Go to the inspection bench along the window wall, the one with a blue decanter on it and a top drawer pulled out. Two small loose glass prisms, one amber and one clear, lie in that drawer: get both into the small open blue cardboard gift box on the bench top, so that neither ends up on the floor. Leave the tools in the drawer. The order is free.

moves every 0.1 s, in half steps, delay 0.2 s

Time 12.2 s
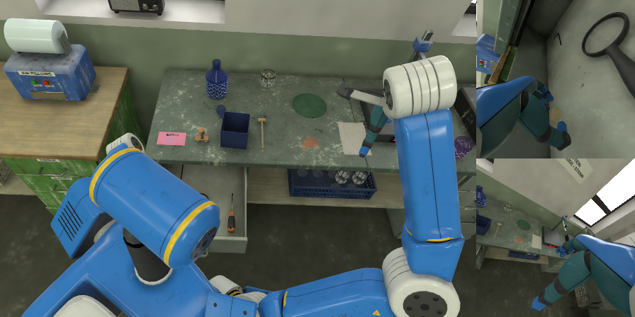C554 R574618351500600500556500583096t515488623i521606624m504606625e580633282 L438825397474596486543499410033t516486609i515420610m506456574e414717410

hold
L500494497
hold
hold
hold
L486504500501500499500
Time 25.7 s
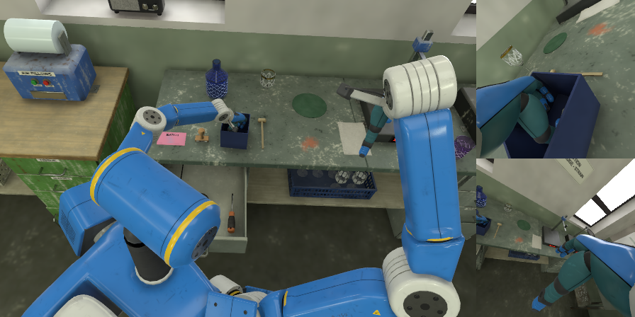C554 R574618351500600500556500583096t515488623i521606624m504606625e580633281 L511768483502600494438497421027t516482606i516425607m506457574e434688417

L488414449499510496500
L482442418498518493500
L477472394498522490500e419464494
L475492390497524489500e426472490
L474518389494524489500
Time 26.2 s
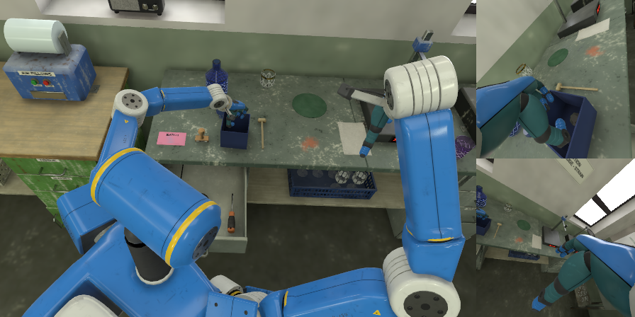C554 R575618351500600500556500583096t515488623i521606624m504606625e580633281 L509748472505600494431499427027t516482606i516425607m506457574e418674417

L477538394493524490500
L480556400493524493500
L481564407493524493500
L480570411491524494500
L480572414491522494500
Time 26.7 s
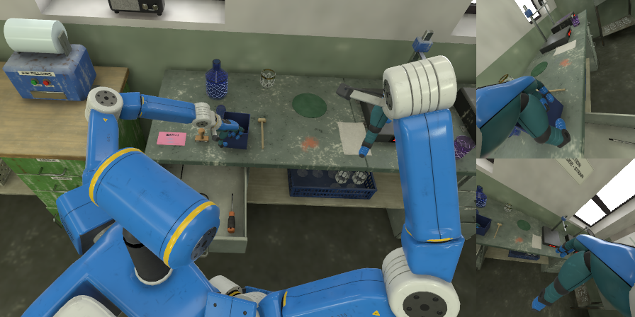C554 R574618351500600500556500583096t515488623i521606624m504606625e580633281 L504755446511599489418503443027t516482606i516425607m506457574e405675415

L482574415490522496500e499532501
L483576417490522496500
L486576420491522494500
L484580418491524494500
L484580421490524496500
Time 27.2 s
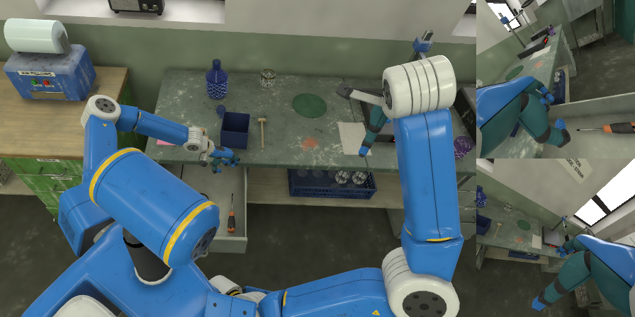C554 R574618351500600500556500583096t515488623i521606624m504606625e580633282 L500774425512597479409503459027t516482606i516425607m506457574e403684415

L485580424490524496500
L485582424490524496500
L485582424490524496500
L485582427491524497500
L486582428491524497500
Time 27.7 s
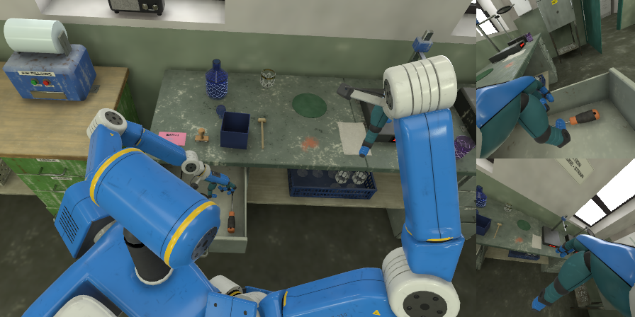C554 R574618351500600500556500583096t515488623i521606624m504606625e580633282 L496795406510594469402504479027t516482606i516425607m506457574e402703412

L486584431491524497500
L488582432491524497500
L488572441491522497500e512576462
L491560449493518499500
L492544465496512499500
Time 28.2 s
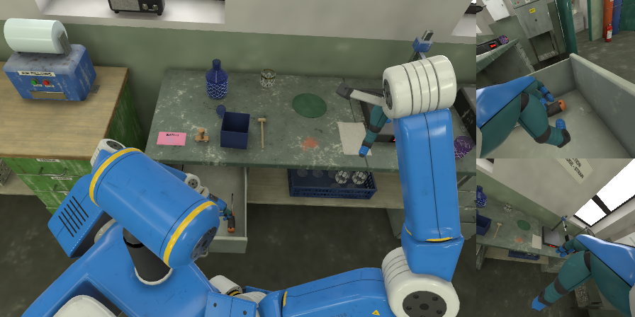C554 R574618351500600500556500583096t515488623i521606624m504606625e580633282 L493816388505591459400505499027t516482606i516425607m506457574e402726402

L495532473497508500500
L497516486
L499504496500502500500
hold
hold
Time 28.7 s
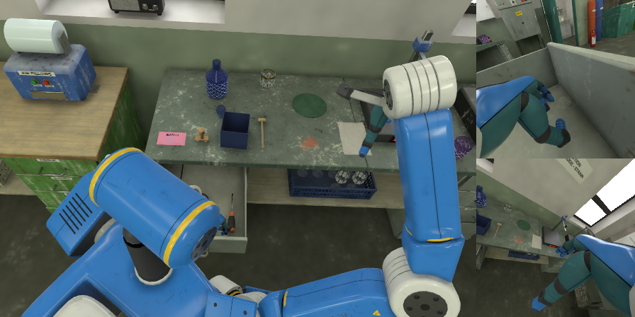C554 R574618351500600500556500583096t515488623i521606624m504606625e580633281 L491825381502590455400505507027t516482606i516425607m506457574e403733398

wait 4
L500498500
hold
hold
hold
L511504488500500503500t499504502i499496502
L522510480500500506500
L533514471502500507500t500503502
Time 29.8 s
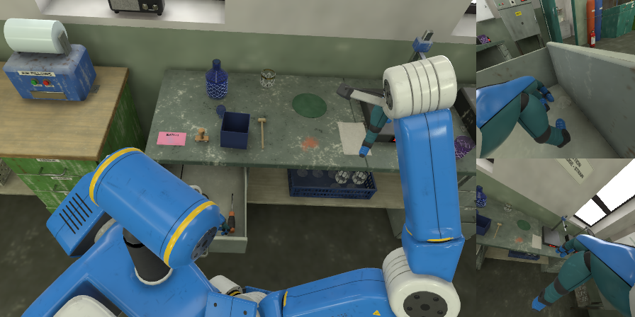C554 R574618351500600500556500583096t515488623i521606624m504606625e580633281 L492825381501590456400505507027t516482606i516425607m506457574e404733398

L533516471503500508500
L528514474502500507500
L518508481501500504500
L507502490
hold
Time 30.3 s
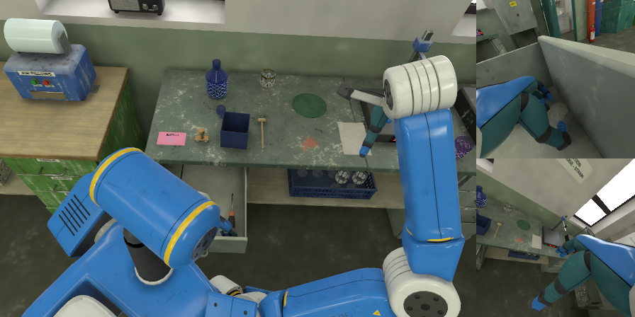C554 R575618351500600500556500583096t515488623i521606624m504606625e580633282 L499830375496590456400499508032t516486609i515421609m506457574e414735399

hold
hold
hold
L500500500
L500504500
L499506499
